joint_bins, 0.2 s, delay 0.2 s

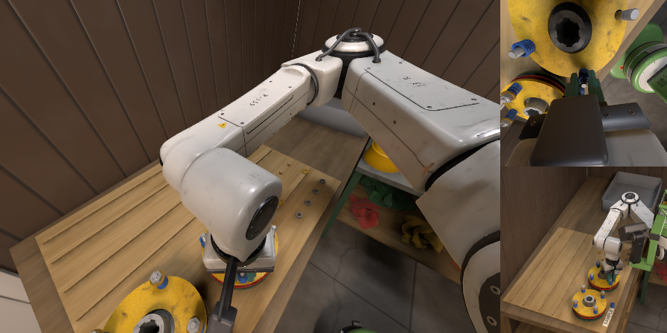R joints 53 94 -97 140 -92 83 -42, 571 54 932, 0 0 -100, -77 -63 0, 19. Torso joints 377. Base. Camera 493 130 1302, 44 -56 -70, -79 -62 0

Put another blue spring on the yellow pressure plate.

128 128 128 127 129 128 128 91 128 128 128 128
